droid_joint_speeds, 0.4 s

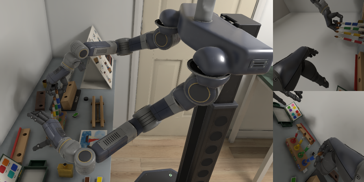R joints 47 64 -77 88 53 -60 14, 590 -166 156, 8 3 -100, 91 40 8, 0, tips 18 36 105, 19 57 108, 6 44 66, -10 41 58, -21 40 53. L joints -40 39 81 76 62 -79 -135, 630 103 180, 88 -32 -34, -3 69 -72, 96, tips 15 12 123, 21 -106 124, 4 -106 125, -13 -107 122, -28 -104 102. Torso joints 606. Base. Camera 410 777 788, -17 -82 -54, -98 16 7

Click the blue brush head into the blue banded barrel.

[-0.17, 0.12, 0.04, -0.20, 0.15, -0.17, -0.04, 1.00, 0.000, 0.000, 0.000, 0.000, 0.000, 0.000, 0.000, 0.001, -0.006, 0.000, 0.001, -0.002, 0.000, 0.001, -0.003, 0.00, 0.00, 0.00, 0.00, 0.00, 0.00, 0.00, 0.00, 0.000, 0.000, 0.000, 0.000, 0.000, 0.000, 0.000, 0.000, 0.000, 0.000, 0.000, 0.000, 0.000, 0.000, 0.000, -0.001, 0.000, 0.000, 0.000]
